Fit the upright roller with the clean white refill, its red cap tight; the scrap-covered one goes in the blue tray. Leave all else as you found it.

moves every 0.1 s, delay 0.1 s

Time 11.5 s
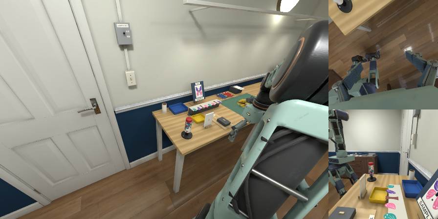C534 R600605346500600500598500518138e549508281

hold
B501501499
B505504497
B510508495
B515512492
B519515489
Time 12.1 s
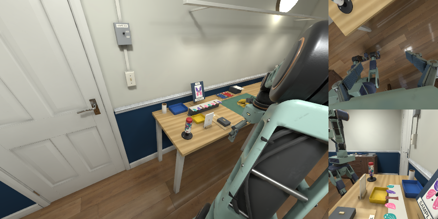C534 R600605346500600500598500518138e548508282

B524519486
B528522483
B532525481
B536528479
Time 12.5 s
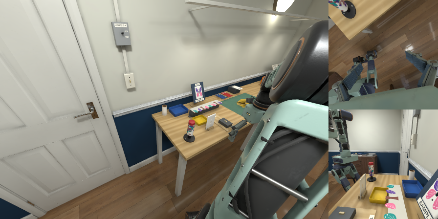C534 R600605346500600500598500518138e547508282

B538530478
B542532476
B544534474
B546536473
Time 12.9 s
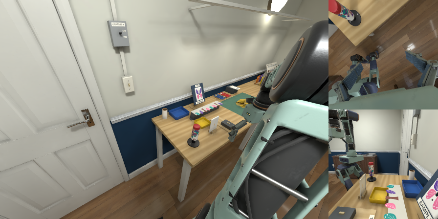C534 R600605346500600500598500518138e546508283

B547536473
B548537472
B548537472
B548537472
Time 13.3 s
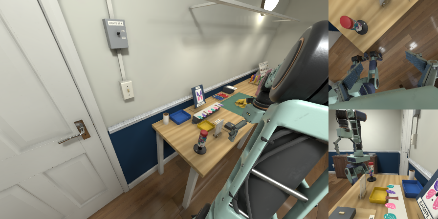C534 R600605346500600500598500518138e546508283

B547536473
B547536473
B545535474
B544534475
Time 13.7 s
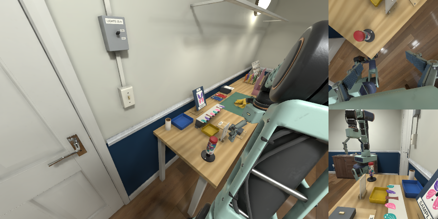C534 R600605346500600500598500518138e546508283

B540531477
B536528479
B533526480
B529523483
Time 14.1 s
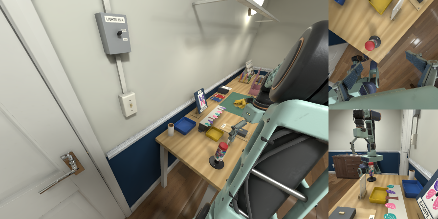C534 R600605346500600499598500518138e547508282

B526521485
B522517487
B517514490
B512510493
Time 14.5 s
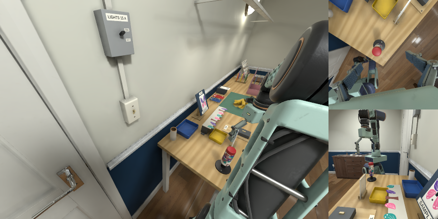C534 R600605346500600499598500518138e548508281

B507506496
hold
hold
hold
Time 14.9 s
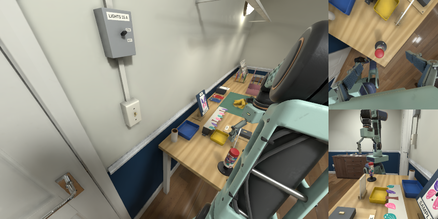C534 R600605346500600499598500518138e549508281

hold
R500500500500504500460
R499502500500523500460
R497504500500544500460
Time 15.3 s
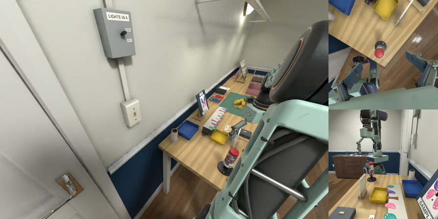C534 R600605346500600500599500511133e548508281

R497506500500554500460
R497506500500556500460
R497506499500556500467
R497505500500556500500
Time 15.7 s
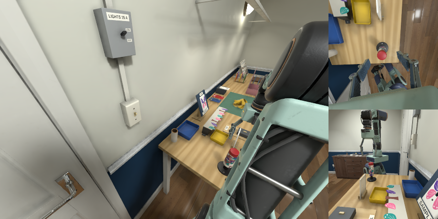C534 R598608346500600500578499437079e547508282

R497505500500556500500
R497506500500556500500
R498506500500556500500
R498505499500556500500
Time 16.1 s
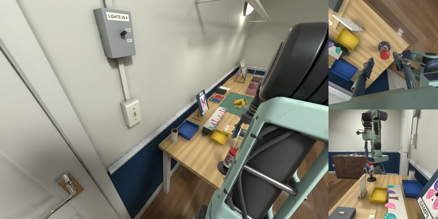C534 R597610346500600499505499400068e546508283

R498505499500556500500
R498506500501556500500
R498506500500556500500
R498506500500555500500e500500501
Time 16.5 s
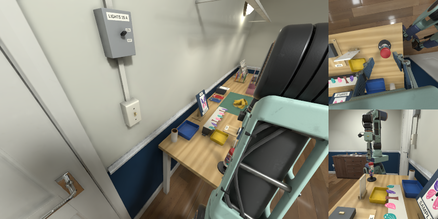C534 R596613346500600500430500429068e544508285

R498506500500556500500
R499506499500557500500
R499506500500556500500
R499506500500552500500
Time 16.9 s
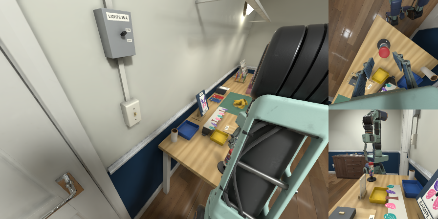C534 R596615345500600500400500505068e544508286

R500509500500535500500
R500511500500514500500
R500508500500503500500
R500503500
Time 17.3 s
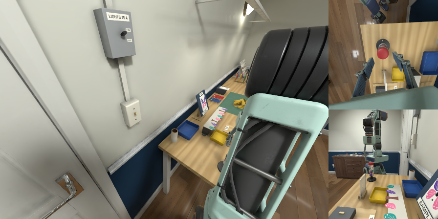C534 R596619345500600500411500546068e544509288

R500501500
hold
hold
R500507497
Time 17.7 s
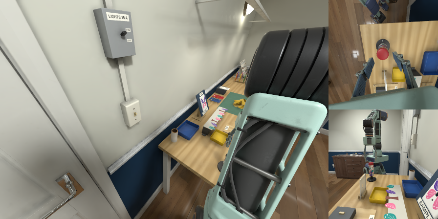C534 R596620345500600500411500546068e544509288

R500514495
R500515496
R501511499
R500506500
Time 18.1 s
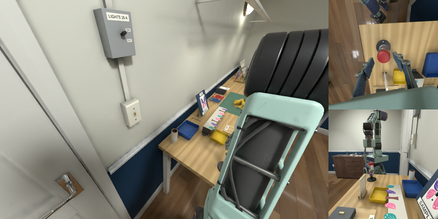C534 R596625344500600500411500545068e545510290

hold
R500500500
R500500500500500500464
hold
hold
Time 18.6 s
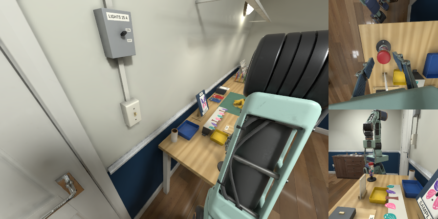C534 R596626344500600500411500545063e545510290

hold
hold
hold
hold
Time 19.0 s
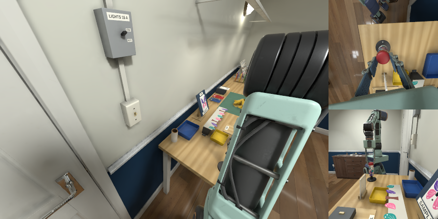C534 R595626344500600500411500545042e545510290

hold
R501500500500492500500
R500500500500482500500
R500500500500466500500
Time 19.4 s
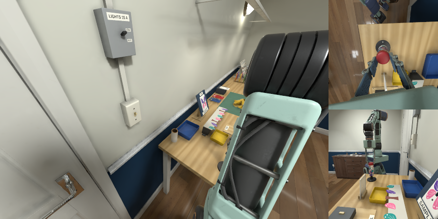C534 R595626344500600500408500539042e545510290

R500500500500453500500
R501500500500448500500
R501500500501448500500
R501500500501447500500
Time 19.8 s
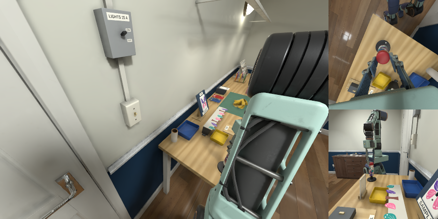C534 R595626345500600500404500473042e547509289

R502500500501446500500
R502500500501446500500
R503500501501448499500e507500494
R503500501501447499500
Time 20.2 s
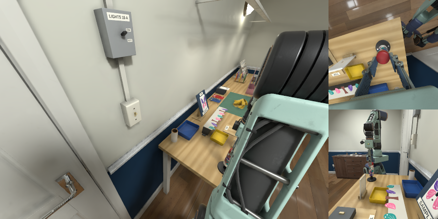C534 R594626344500600500452499412042e549509287

R503500501501448500500
R503500502501447500500
R503500502501448499500
R503500503501448499500
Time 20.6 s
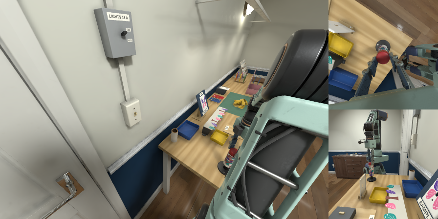C534 R594626344500600499528499404042e550509285

R503500503501447500500
R503500504502448500500
R503500504502448500500
R502500504502448500500
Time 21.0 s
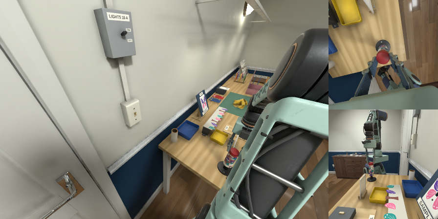C534 R595626344500600499587499451042e552509284

R502500505502446500500
R501500505502448501500
R501500505502447501500
R500500505501447501500e509501495
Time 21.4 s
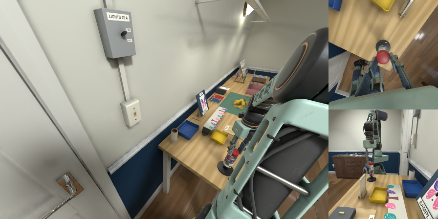C534 R595626344501600499596500528042e553509283

R500500505501448501500
R499500505501447501500
R499500504501447501500
R499500504501448501500
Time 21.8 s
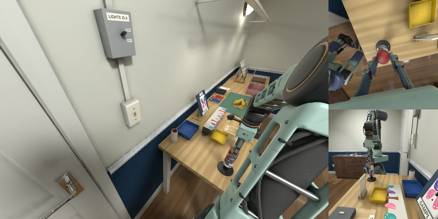C534 R595626344501600499548500588042e556510281

R498500504501447501500
R498500503501447501500
R498500503501448501500
R498500502500448501500
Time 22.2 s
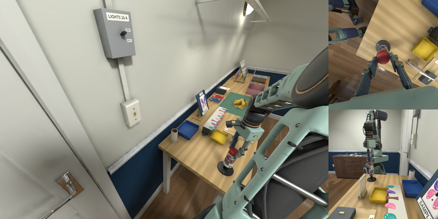C534 R595626344501600500472501596042e558510279

R498500502500450501500
R498500501501469501500
hold
hold
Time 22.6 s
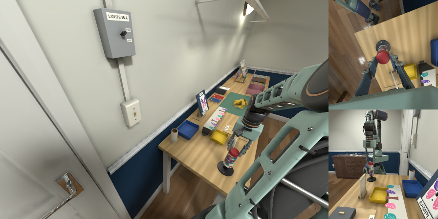C534 R595626344501600500424501565042e560510278

hold
R499499500500508501512
R500498500500519501500
R500498500500536501500
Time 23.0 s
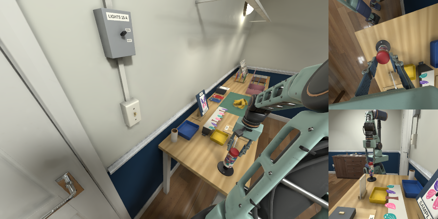C534 R595626344500600500430501571045e559510278

R500499500500551500500e496499502
R500500500500558500500
R500501499500560501500
R500501500500558501500
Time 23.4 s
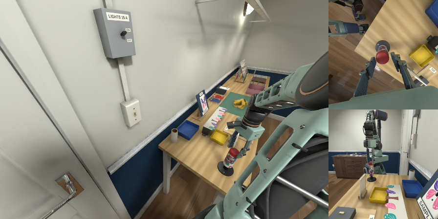C534 R595625344500600500498500600054e557510280

R500500500499558500500
R500500500499559500500
R500500500500559500500
R501500500500559500500
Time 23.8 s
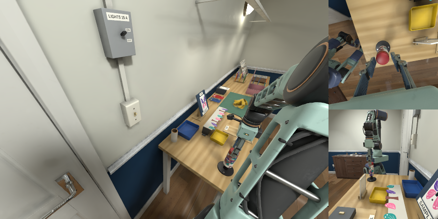C534 R595625344500600500575500567054e554509282

R500500500500559500500
R500500501500559500500
R500500500499560501500
R500500500500559501500e499500502
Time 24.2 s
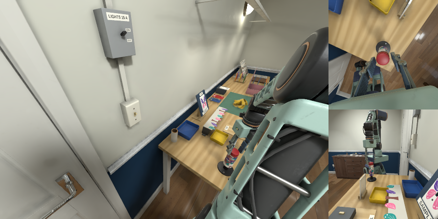C534 R595625344500600500599500485054e552509284

R500500500500560500500
R500500499500559500500
R500500500500559500500
R500500500499559500500
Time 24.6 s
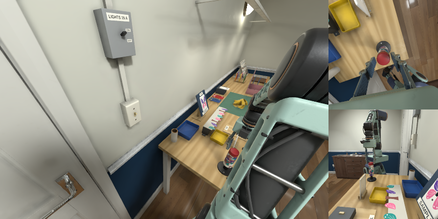C534 R595625344500600500551500414054e550509285

R500500500499558501500
R500500500500558500500
R500500500500560500500
R500500500500558500500
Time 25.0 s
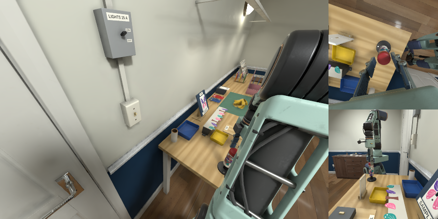C534 R595625344500600500466500406054e548509287

R500501500500553500478
R500501500500531500500
R500500500500502500500
R501499501501472500500e505500495
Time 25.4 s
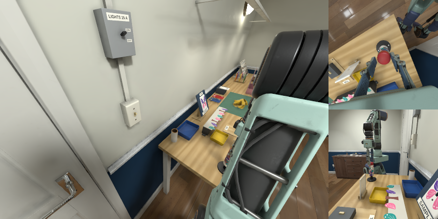C534 R595625344499600500420499441044e547509288

R502500502501450499500
R502500502501439499500
R502500502501439499500
R502500502501439499500
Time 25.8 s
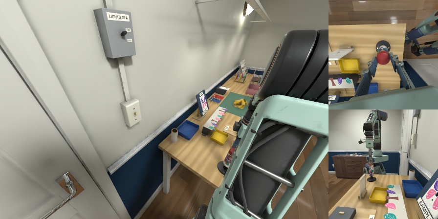C534 R595625344500600499478499402043e549509286

R502500502501439500500
R502500502501439500500
R502500502502439500500
R502500502502438500500
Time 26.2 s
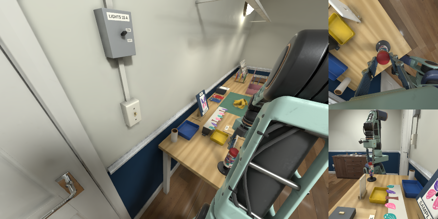C534 R595625344500600499562499421043e551509285

R502500502502438500500
R502500502502438500500
R502500502501438501500e508500493
R502500502501438501500
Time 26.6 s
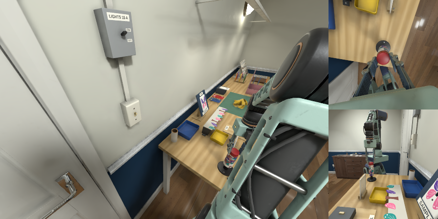C534 R595625344501600499600499499043e553509283

R502500502501438501500
R502500502501439501500
R502500502501438501500
R502500502501437500500
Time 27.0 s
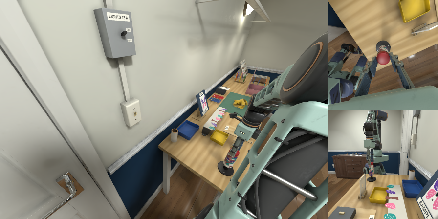C534 R595625344500600500563500578043e555509281

R502500502500438500500
R502500502500438500500
R502500502501438499500e510502493
R502500502501438499500
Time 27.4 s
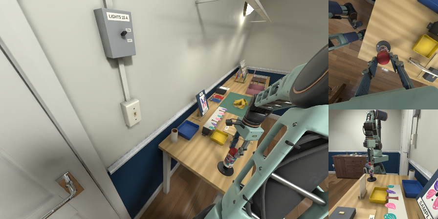C534 R595625344500600499477501597043e559510279

R502500502501444500500
R502500502501463500500
hold
hold
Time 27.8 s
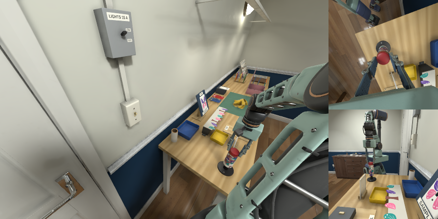C534 R595625344500600499423500564043e561511278

hold
R502499502501507500511
R501499502501518500500
R501499502501535500500
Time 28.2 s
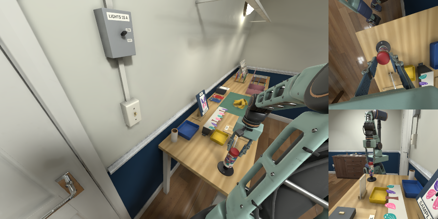C534 R595625344500600499428500570045e560510278

R500500500500550500500
R500500500500557500500
R500500500500558500500
R500500500500559500500
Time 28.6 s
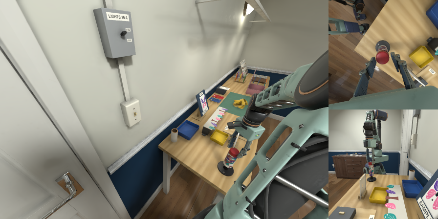C534 R595625344500600500495500600054e557510280

R500500500500558500500
R500500500499558500500
R500500500500559501500
R500500500500559500500
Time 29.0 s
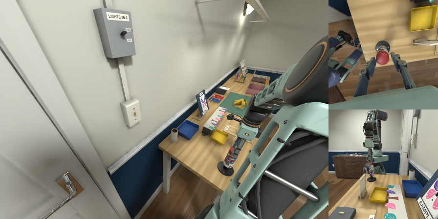C534 R595625344500600500573500569054e554509282

R500500500500560500500e498500502
R500500500500559501500
R501500500500559501500
R500500500499559500500
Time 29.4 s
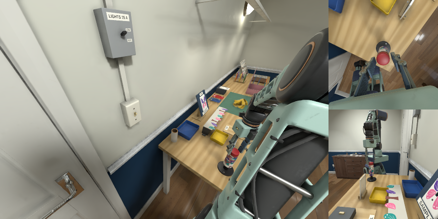C534 R595625344500600500599500487054e552509283

R499500500499558500500
R500500500500559500500
R501500500500558500500
R500500500500559501500
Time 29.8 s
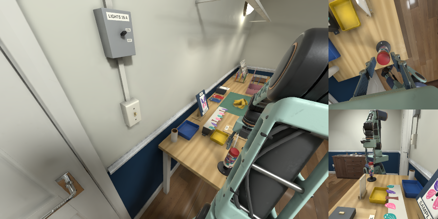C534 R595625344500600500553500415054e550509285

R500500500500559500500
R500500500500559500500
R500500500500559500500
R500500500500559500500e498500502
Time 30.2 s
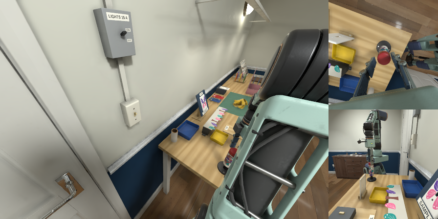C534 R595625344500600500468500405054e548509287

R500500500500553500478
R500500500500531500500
R499500500500502500500
R501500502501472500500
